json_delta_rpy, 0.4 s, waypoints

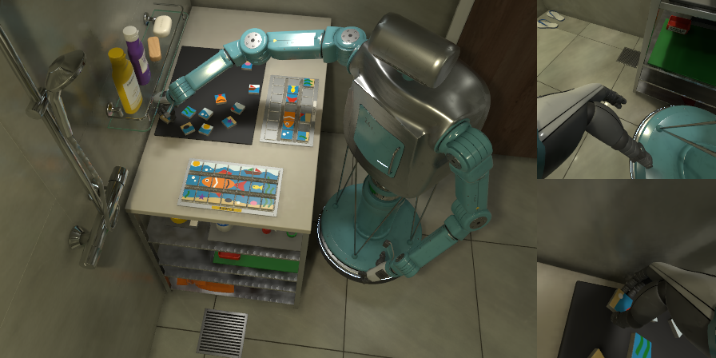R 589 -609 823, 0 0 -100, 28 -96 0, 40, tips 15 19 125, 21 74 126, 4 75 125. L 213 190 472, -42 -51 -75, -87 -3 50, 96, tips 15 12 123, 21 -106 124, 4 -106 125. Base. Camera 954 572 2219, -31 -44 -84, -82 57 0

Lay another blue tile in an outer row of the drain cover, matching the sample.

{"right": {"position": {"x": -5.3, "y": 1.7, "z": 22.9}, "rotation": {"roll": 0.0, "pitch": 0.0, "yaw": 1.8}, "grip": 0.24, "thumb": {"thumb_x": 0.4, "thumb_y": 7.0, "thumb_z": -1.4}, "index": {"index_x": 0.0, "index_y": -5.9, "index_z": -1.3}, "middle": {"middle_x": 0.0, "middle_y": -3.2, "middle_z": -0.9}}, "base": {"forward": -0.1, "left": -0.1, "turn_left": 0.0}}
